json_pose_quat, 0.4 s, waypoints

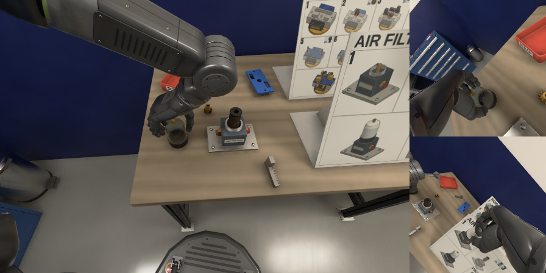R 462 -261 1168, -1 0 -100, 87 50 0, 21, tips 15 29 124, 20 66 125, 4 64 125, -12 59 122, -28 61 109. L 426 141 884, 0 0 -100, -6 -100 0, 54, tips 16 -13 124, 22 -81 126, 4 -83 126, -13 -75 121, -28 -78 110. Base. Head 9 45. Camera 160 11 1243, 56 11 -82, 15 -99 -3
{"right": {"position": [0.462, -0.261, 1.168], "rotation": [0.003, -0.502, -0.865, 0.001], "gripper": 0.021, "thumb": [0.015, 0.029, 0.124], "index": [0.020, 0.066, 0.125], "middle": [0.004, 0.064, 0.125], "ring": [-0.012, 0.059, 0.122], "little": [-0.028, 0.061, 0.109]}, "left": {"position": [0.426, 0.141, 0.884], "rotation": [0.001, 1.000, -0.030, -0.002], "gripper": 0.054, "thumb": [0.016, -0.013, 0.124], "index": [0.022, -0.081, 0.126], "middle": [0.004, -0.083, 0.126], "ring": [-0.013, -0.075, 0.121], "little": [-0.028, -0.078, 0.110]}, "base": [0.000, 0.000, 0.000], "head": [0.156, 0.791]}

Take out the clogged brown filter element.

{"right": {"position": [0.461, -0.260, 1.169], "rotation": [0.003, -0.502, -0.865, 0.000], "gripper": 0.006, "thumb": [0.018, 0.055, 0.114], "index": [0.020, 0.045, 0.117], "middle": [0.004, 0.057, 0.122]}, "left": {"position": [0.432, 0.107, 0.948], "rotation": [0.001, 1.000, -0.030, -0.001], "gripper": 0.064, "thumb": [0.016, -0.006, 0.124], "index": [0.021, -0.086, 0.126], "middle": [0.004, -0.086, 0.125], "ring": [-0.013, -0.086, 0.121], "little": [-0.028, -0.088, 0.109]}}
